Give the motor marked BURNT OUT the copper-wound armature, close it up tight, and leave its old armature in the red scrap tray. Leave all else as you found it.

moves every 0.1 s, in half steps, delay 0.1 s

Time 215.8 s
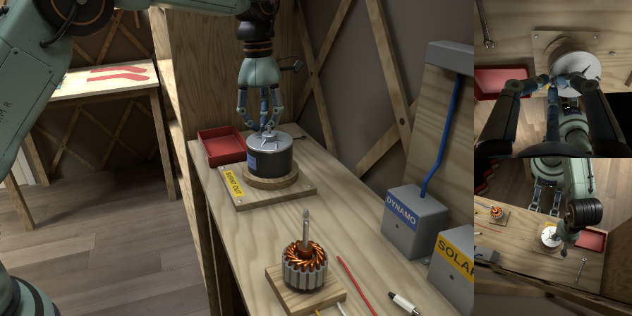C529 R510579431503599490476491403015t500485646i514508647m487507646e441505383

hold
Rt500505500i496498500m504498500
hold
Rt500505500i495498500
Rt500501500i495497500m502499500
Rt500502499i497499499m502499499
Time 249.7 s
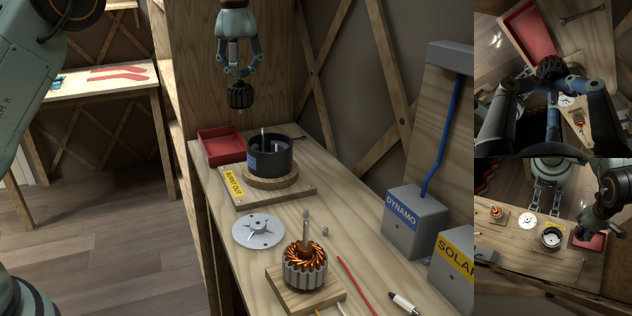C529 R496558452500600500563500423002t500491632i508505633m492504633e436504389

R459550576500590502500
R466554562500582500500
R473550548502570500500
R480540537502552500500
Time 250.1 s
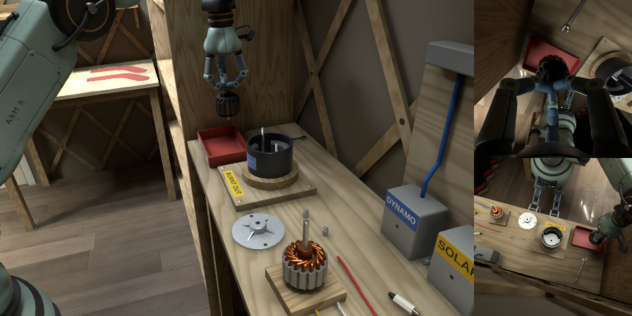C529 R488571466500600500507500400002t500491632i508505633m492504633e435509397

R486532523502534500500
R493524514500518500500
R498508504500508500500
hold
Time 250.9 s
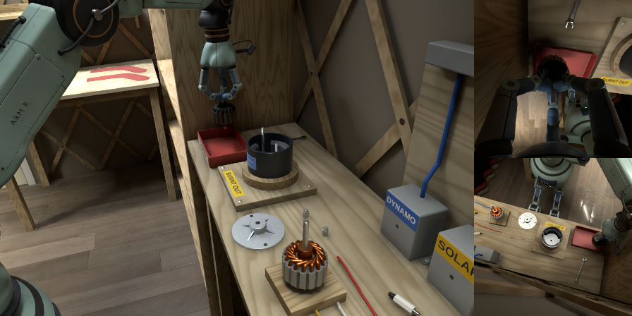C529 R486578470500600500490500401002t500491632i508505633m492504633e435511400

R500526500
R500526498
R500526498
R500522500
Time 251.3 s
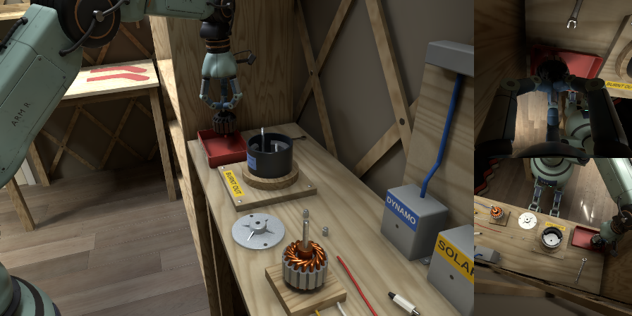C529 R486585470500600500490500401002t500491632i508505633m492504633e435512400

R500518500
R498510498502500500500
R498502494508500499500t500513489i477490479m522491479
R499496488514500499500
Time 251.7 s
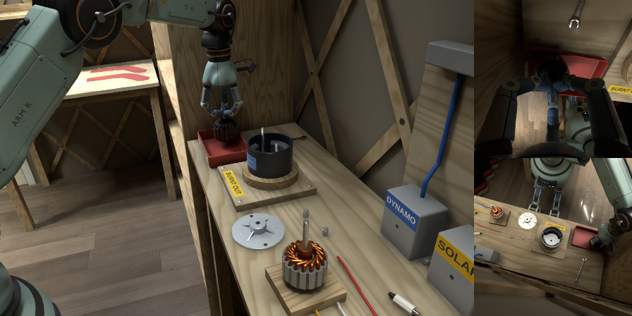C529 R486588470500600502490502401002t500491632i508505633m492505633e435511399

R497496478522500497500
R498496474528500498500
R496498470534500496500
R496500470536500496500
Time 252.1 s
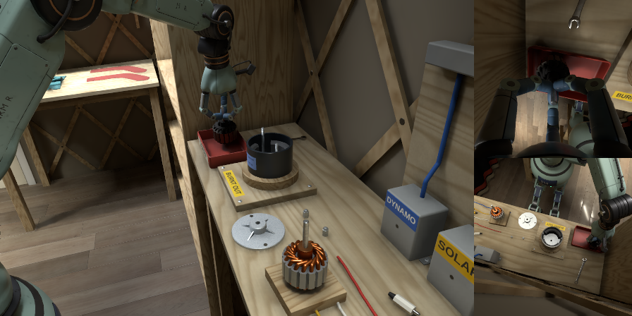C529 R486589466502597522491522403002t500491632i508505633m492505633e432501387

R496504468538500496500
R498506468538500496500
R498508470538500496500
R498510472536500496500
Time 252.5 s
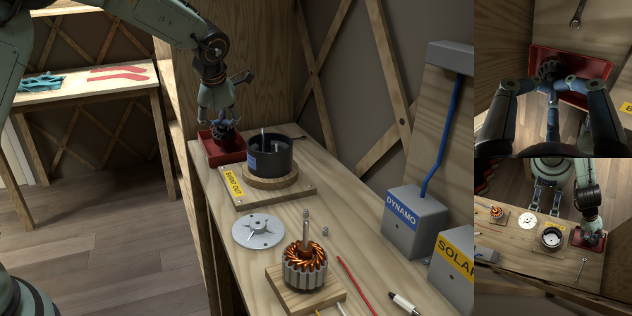C529 R485590460504589546492546411002t500491632i508505633m492505633e429495377

R498512474534500496500
R499512478532500498500
R501512482528500498500
R501510488522500497500
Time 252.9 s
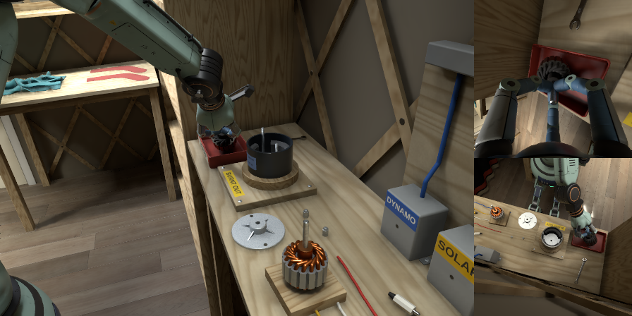C529 R485593456506575566492566425002t500491632i508505633m492505633e428492371

R498506494514500497500
hold
hold
hold
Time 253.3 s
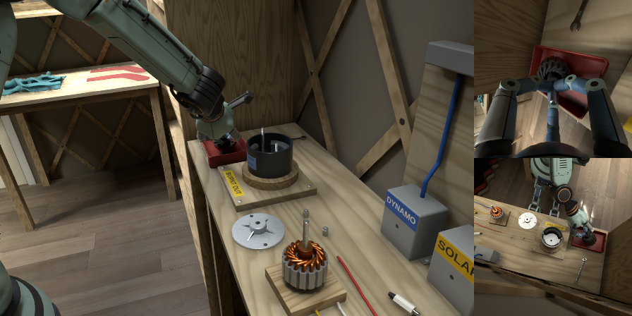C529 R485594454508569572493572431002t500491632i508505633m492505633e428492370

R500498500
hold
hold
hold
R500498500
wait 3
R500500500t500509493i483492486m517493486
Rt500503498i494497496m506498496
Rt500499500i501500500m499501500
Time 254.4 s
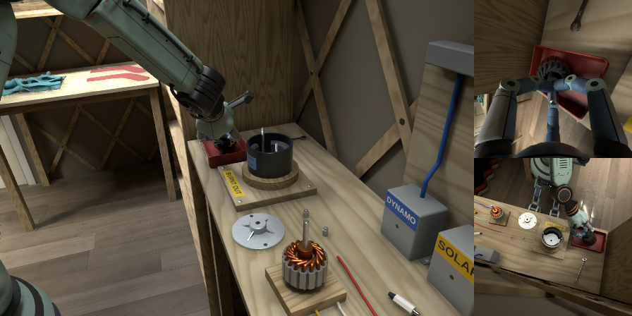C529 R485594454507569572494572431003t500491632i508505633m492505633e428492370

Rt500497500i503502500m497502500
Rt500495500i505503500m495503500
Rt500485500i512507499m487507499
Rt500488500i510506499m489506499
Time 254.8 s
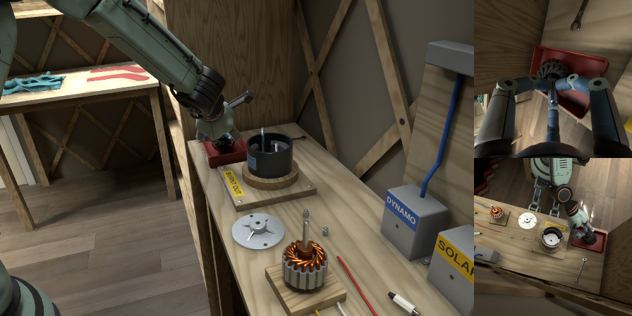C529 R485594454507569572494572431016t500484633i514508633m487508633e428492370

Rm493504500
Rt500499500i502501500m498501500
hold
hold
hold
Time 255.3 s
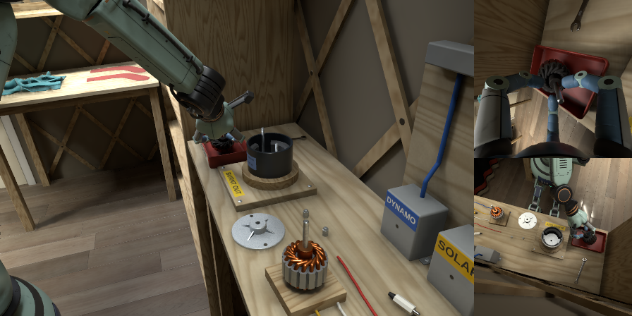C529 R485594454507569572494572431031t500477633i520512632m480512632e428492370

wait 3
R500502500
hold
hold
R500496500t500502500i499499500
R500484502t500502499i498499499m502499499
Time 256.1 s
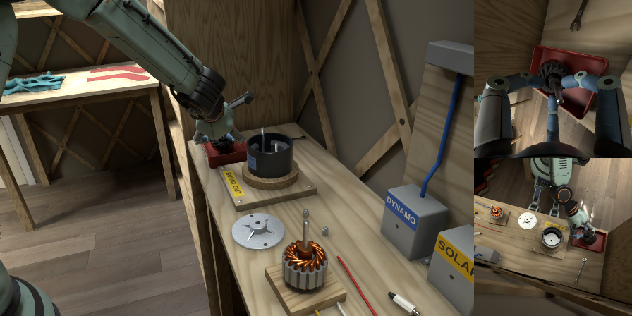C529 R485594454507569572494572431031t500477633i520512632m480512632e428492370

R502468502t500506497i493496496m507496496
R500460502t500502499i497499499m502498499
R500456500t500505498i493496497m506496497
R500454494498496496500t500497502i502501503m498501503
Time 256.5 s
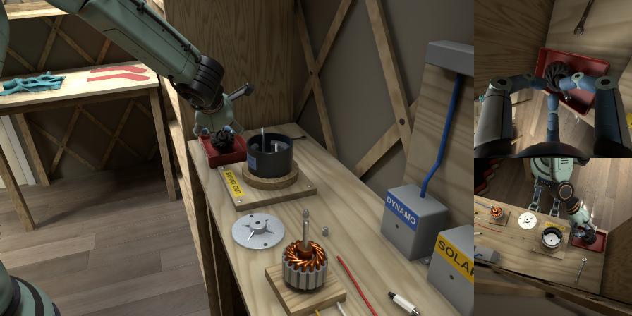C529 R485587455508569572494572431021t500482631i516509630m484510630e425489367

R505454484499490490500i503501502
R510442469497480480500
R513434455492474469500
R516442441483474457500
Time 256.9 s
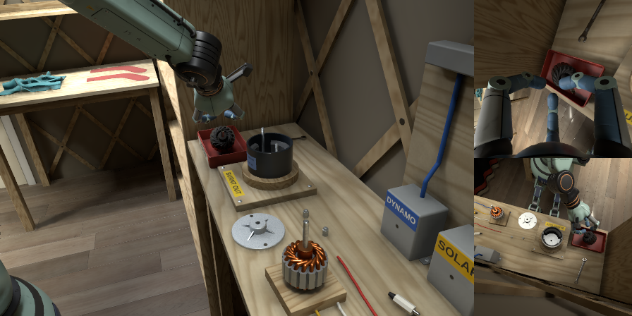C529 R486575450508570571509571430025t500479632i518510632m482510633e418486361

R518458433473478446500
R518476431466484444500
R518490433461488445500
R521498427457488445500
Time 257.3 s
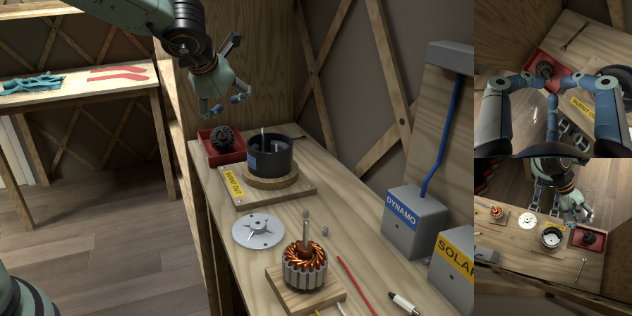C529 R491567435526577558544544422026t500479633i518510632m482510633e407482354

R525502417451484445500
R530502402445474444500
R533500390443466450500
R536500384443460458500
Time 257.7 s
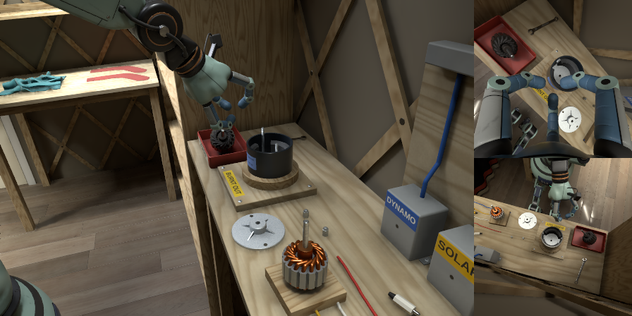C529 R497567415551578536565493424026t500479633i518510632m482510633e398480348

R538502384442456468500
R537504386443454478500
R537502386443452486500
R540500384444450500500
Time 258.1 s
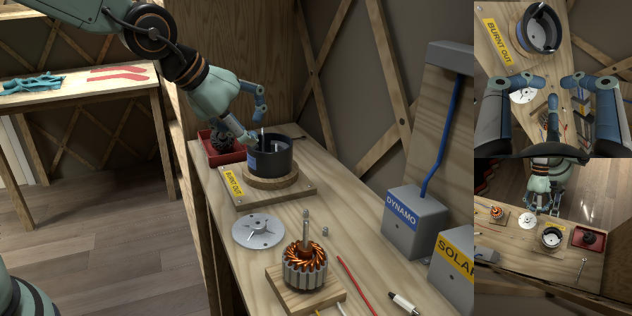C529 R505567390558578522579452462026t500479633i518510632m482510633e394480349

R542500382445448514500
R541500390454448527500
R539500400461450538500
R534502410467452544500
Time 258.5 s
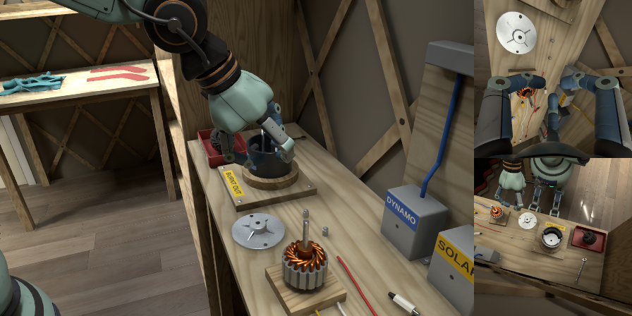C529 R513567365540591511590459513026t500479633i518510632m482510633e408482353

R531504420475456544500
R526504434481462539500
R521508447486468531500
R514514465491474521500
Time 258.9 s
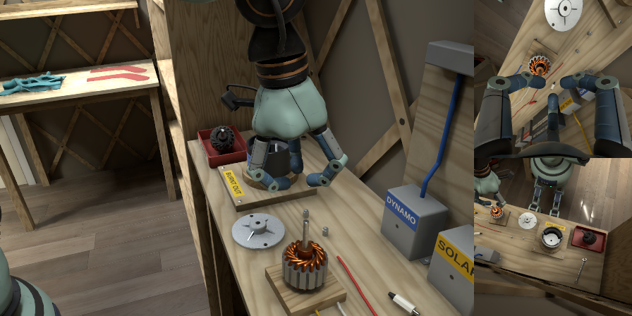C529 R518567348508600503588491546026t500479633i518510632m482510633e428489351

R509520483495482512500
R502514494498490504500
R500506498
hold
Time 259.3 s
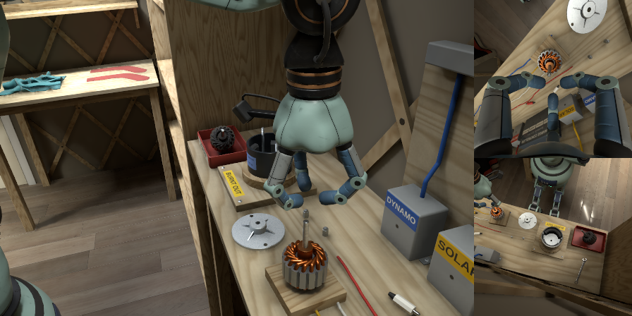C529 R519570345500600500583500556026t500479633i518510632m482510633e433491351

R500500500500500500500
R500502500
R498514498
R496530494
R497540492
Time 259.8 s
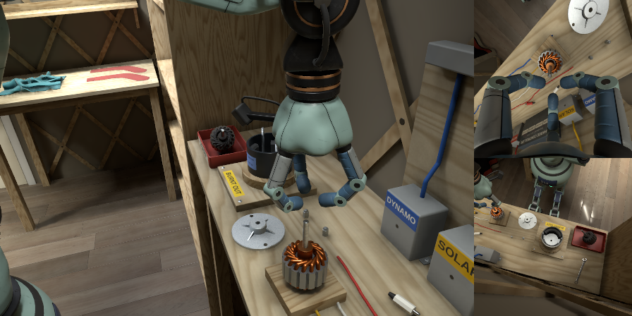C529 R519572344500600500582500557026t500479633i518510632m482510633e433492351

R496544494
R496546498
R498544500
R500536500
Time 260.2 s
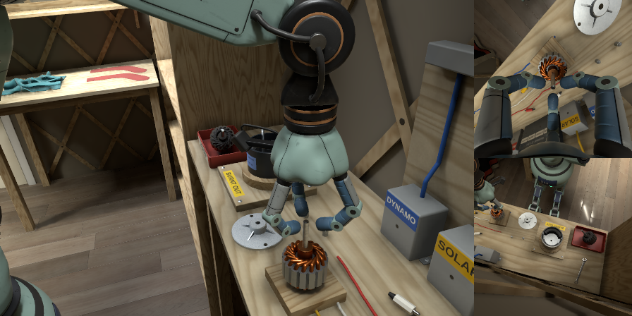C529 R518582343500600500582500557026t500479633i518510632m482510633e435493351

R500528500
R500516500
hold
hold
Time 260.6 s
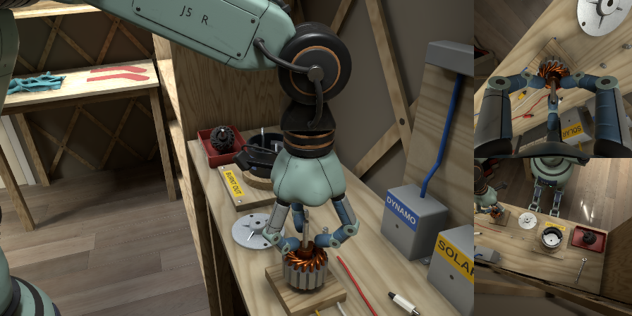C529 R518587343500600500582500557026t500479633i518510632m482510633e436493350

hold
Rt500506500i496498500m505497500
hold
Ri496498500
Rt500504500i496498500m505497499
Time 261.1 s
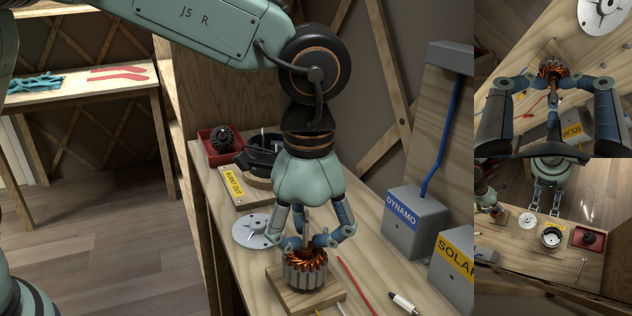C529 R518587343500600500582500557016t500484633i515508632m486508633e436493351

Rt500504500i496498500m505497500
Rt500504500i496498500
Rt500504500i496498500m504497500
Rt500504500i496498500m501500500
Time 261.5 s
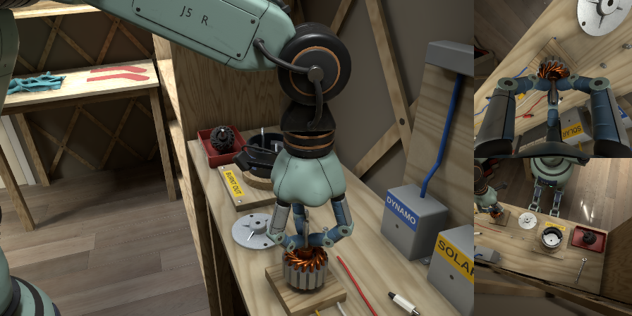C529 R518587343500600500582500557007t500489633i511506633m490505633e436493351

Rt500505500i496497500
Rt500502498i497498498m504498497
Rt500507494i490494491m513492490
Rt500510491i486492486m518489485
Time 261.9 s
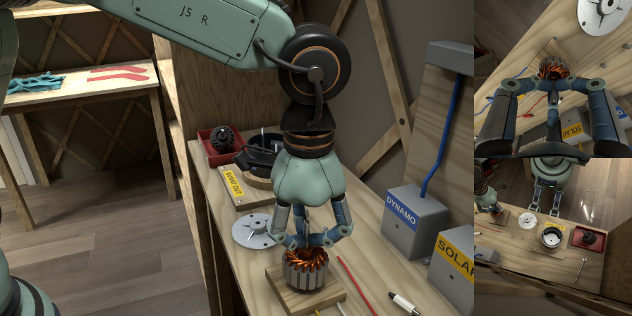C529 R518587343500600500582500557003t500491632i508505632m491505633e436493350

Ri486492488m516490486
hold
Ri486493489
hold
hold
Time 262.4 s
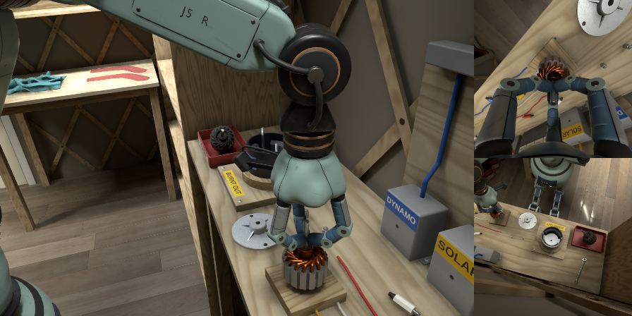C529 R518587343500600500582500557003t500491632i508504632m492505632e436493350

R500494500
R500490500
R500478500t500511492i485493487m516490486
R500466500t500512490i483492484m518490483
